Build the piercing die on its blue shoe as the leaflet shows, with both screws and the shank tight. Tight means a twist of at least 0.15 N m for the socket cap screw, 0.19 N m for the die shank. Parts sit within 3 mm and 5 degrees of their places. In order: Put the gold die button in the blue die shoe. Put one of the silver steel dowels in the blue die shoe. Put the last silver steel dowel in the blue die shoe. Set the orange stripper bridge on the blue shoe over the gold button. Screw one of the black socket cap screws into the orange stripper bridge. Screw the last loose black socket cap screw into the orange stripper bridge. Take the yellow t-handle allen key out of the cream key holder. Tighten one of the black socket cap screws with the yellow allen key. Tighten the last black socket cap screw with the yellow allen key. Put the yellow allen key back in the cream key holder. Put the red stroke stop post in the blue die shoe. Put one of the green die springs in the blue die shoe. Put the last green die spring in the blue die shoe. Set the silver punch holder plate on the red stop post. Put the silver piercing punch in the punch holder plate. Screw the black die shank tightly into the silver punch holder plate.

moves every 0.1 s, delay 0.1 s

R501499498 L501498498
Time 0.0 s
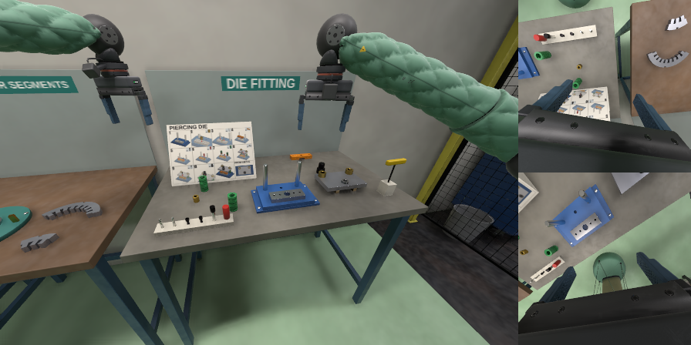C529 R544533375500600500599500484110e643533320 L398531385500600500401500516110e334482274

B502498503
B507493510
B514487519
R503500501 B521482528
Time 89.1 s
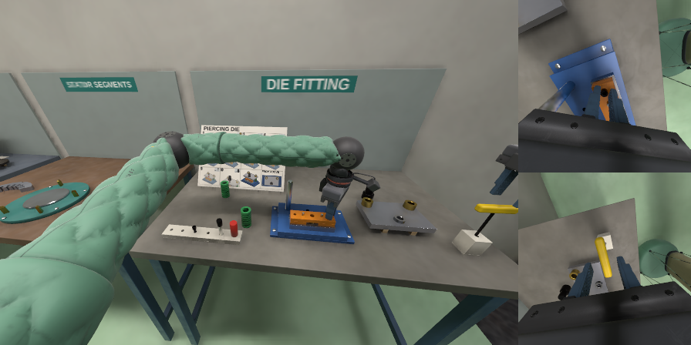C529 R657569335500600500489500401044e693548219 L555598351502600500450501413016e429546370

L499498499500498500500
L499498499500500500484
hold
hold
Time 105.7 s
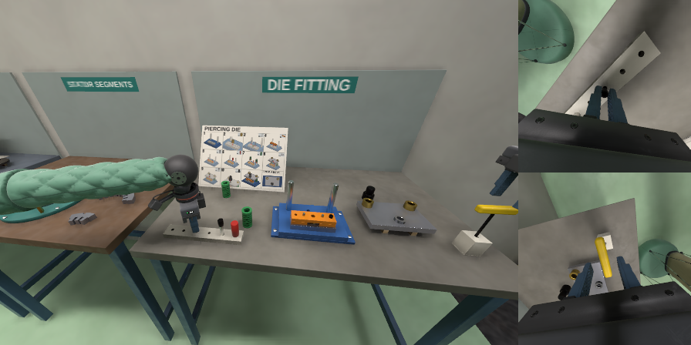C529 R658569336500600500489500401044e694549219 L445609349500600500460500592012e325556310

hold
hold
L498492499
L499483499
L500470499
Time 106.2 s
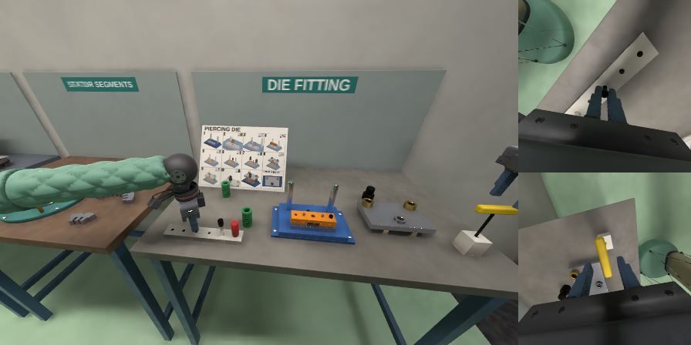C529 R658569336500600500489500401044e694549219 L445606349500600500460500592012e325555310

L502458500501498500500
L511452500500490500500e513480517
L523453501500482500500
L538465503500471500500
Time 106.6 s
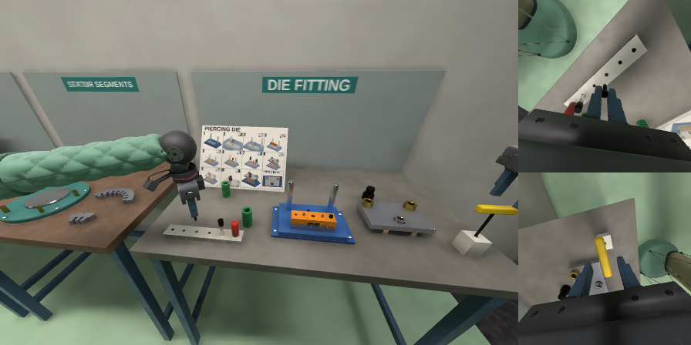C529 R658569336500600500489500401044e694549219 L449590349500600500451500587012e327550312

L549481503500462500500
L554493503500458500500e546484549
L556499503500457499500
L555501502500457499500
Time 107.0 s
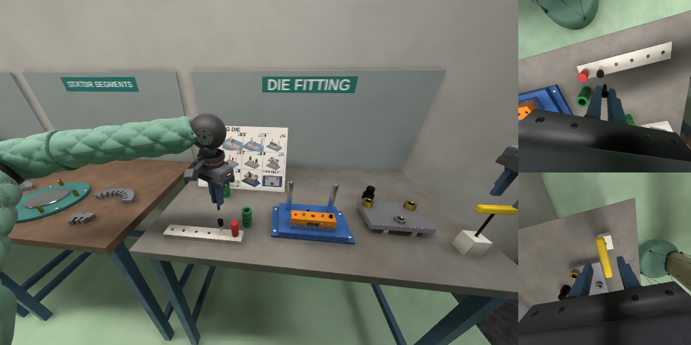C529 R658569336500600500489500401044e694549219 L469583351499600500413499548012e343542331

L555501502500456499500
L555501503501456499500e553487536
L556502503501456499500e557485533
L556501503500456499500
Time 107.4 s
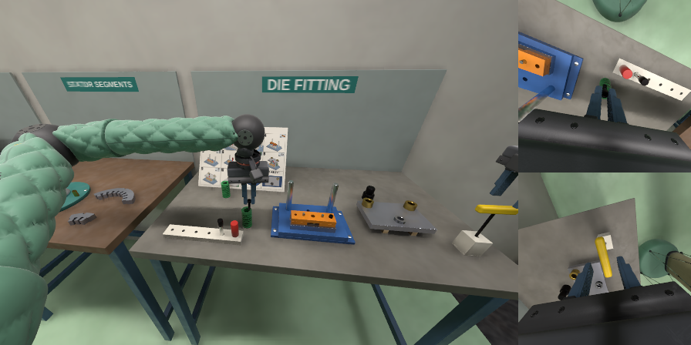C529 R658569335500600500489500401044e693549219 L496584352499600500402499479012e371534351

L555501503500456499500
L552501503501459499500
L548501502501461499500
L540502502500468499500e544493514
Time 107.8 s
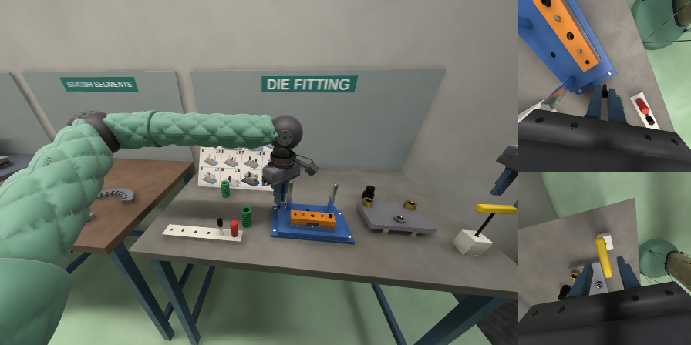C529 R658569335500600500489500401044e693549219 L516585354499600500427499431012e388531359

L531504502500475499500
L517506501500485499500
L504507499
L498504499
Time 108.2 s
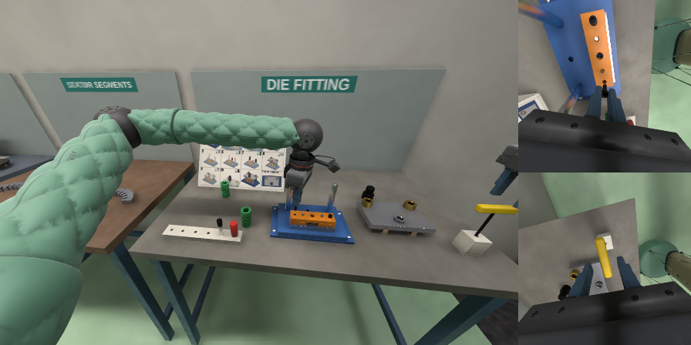C529 R657569335500600500489500401044e693548219 L527587355500600499452499412012e401528363

L498501499
hold
hold
hold
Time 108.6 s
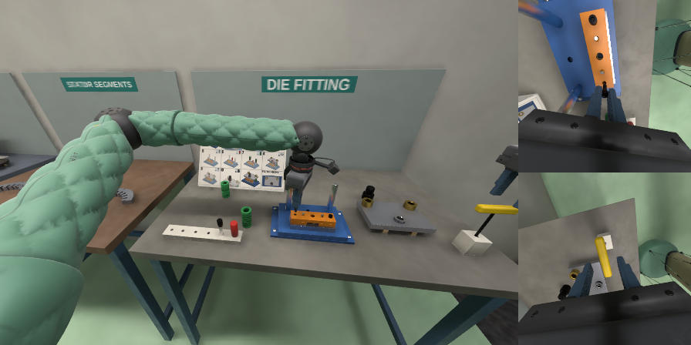C529 R658569335500600500489500401044e693549219 L527588354500600500452500412012e401529363

hold
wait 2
L499500499501498500500
L499501500501496500500
L499503499501494499500
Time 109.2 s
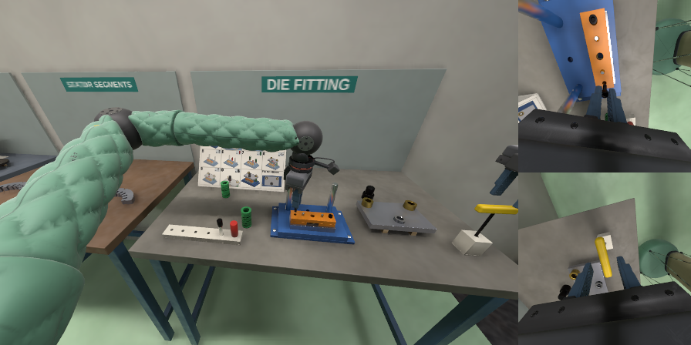C529 R657569335500600500489500401044e693549219 L527588354500600500453500412012e401529363

L499504499500493499500
L499505499500494499500
L499504499501496499500
L499505499
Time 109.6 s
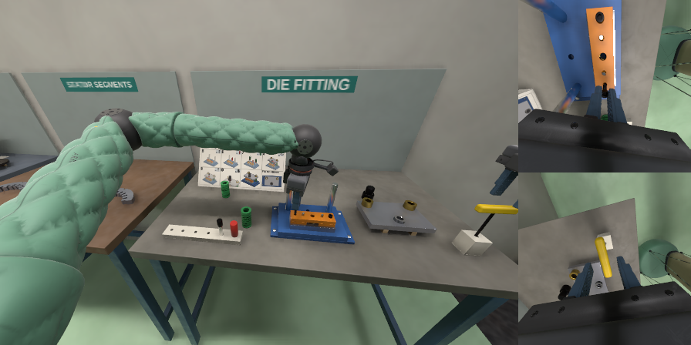C529 R657569335500600500489500401044e693549219 L527591355501600500461501408012e401530363

L499504499500499500500
L499502499
hold
hold
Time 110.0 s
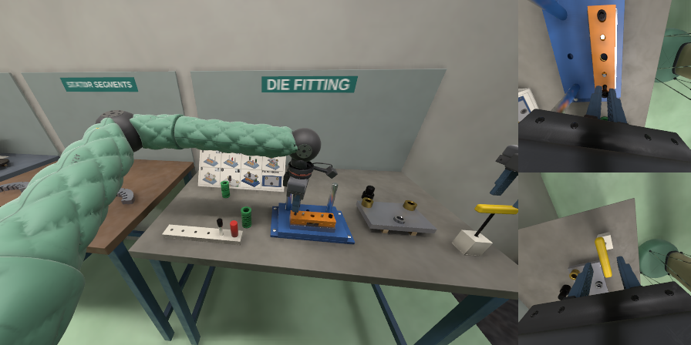C529 R658569335500600500489500401044e693549219 L527593355501600501463501407012e401531363

L498499499
hold
hold
L499502499
L499506499
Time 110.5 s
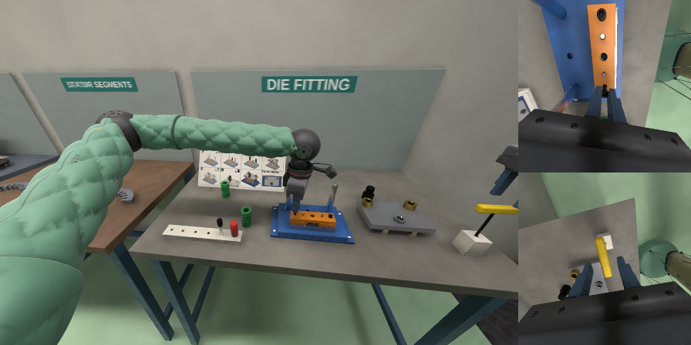C529 R657569335500600500489500401044e693549219 L527593355501600501463501407012e401531363

L499509499
L499509499
L499507499
L499503500
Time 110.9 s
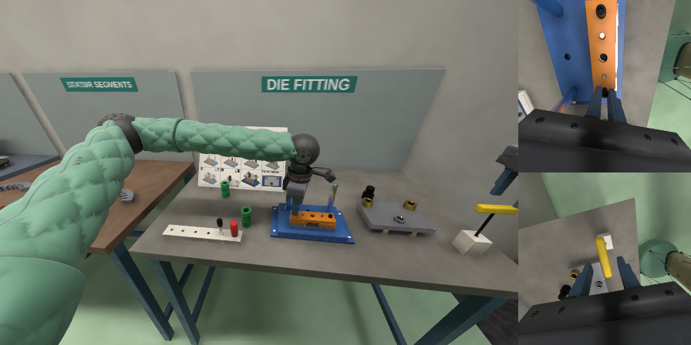C529 R657569335500600500489500401044e693549219 L527597354501600501463501407012e401534364

L499501500
hold
hold
L499501500501521500500e503505502
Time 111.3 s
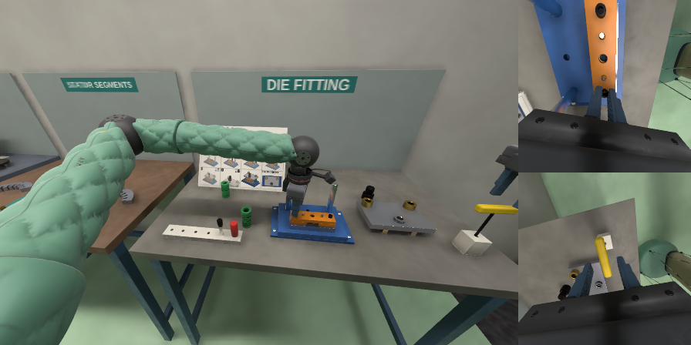C529 R658569335500600500489500401044e693549219 L527597355501600501463501407012e401534364

L499501500501543500500
L499501500501552500500e503508502
L499501500501554500500
L499501500502553501500
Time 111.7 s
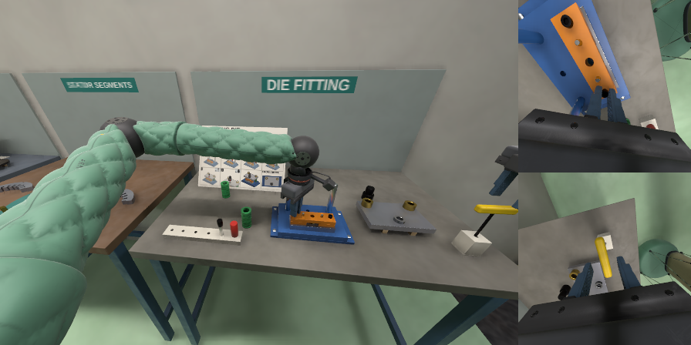C529 R658569335500600500489500401044e693549219 L528598355502600501423502436012e401536364

L499501500502553501500
L499501500501553500500e503509502
L499501500501554500500
L499501500501553500500
